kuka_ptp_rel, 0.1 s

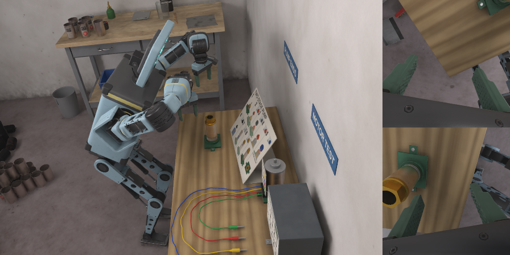R joints 153 27 -96 120 120 -83 149, 361 -65 223, 1 2 -100, -86 -51 -2, 68. L joints 143 45 -81 115 -63 106 -139, 405 194 272, 0 1 -100, -56 -83 -1, 81. Torso joints 370. Base. Camera 744 -1455 1256, -21 77 -61, 98 17 -12

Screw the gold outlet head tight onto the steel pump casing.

; hold
